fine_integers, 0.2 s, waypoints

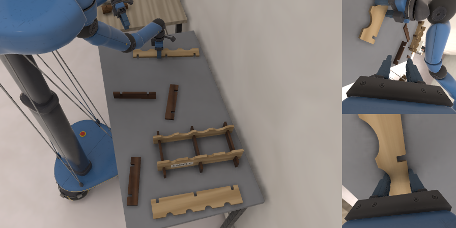R 608 -206 13, 0 0 -100, -83 -56 0, 49. L 542 -28 198, -43 -75 -50, -25 -44 86, 41. Base. Camera -511 -953 1383, 47 27 -84, 52 -85 2
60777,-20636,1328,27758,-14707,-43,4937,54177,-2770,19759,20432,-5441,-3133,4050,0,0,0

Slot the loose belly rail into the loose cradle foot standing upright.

60651,-20498,4236,27823,-14664,-11,3700,53604,-3791,19021,20432,-5444,-3129,4050,4,-14,0
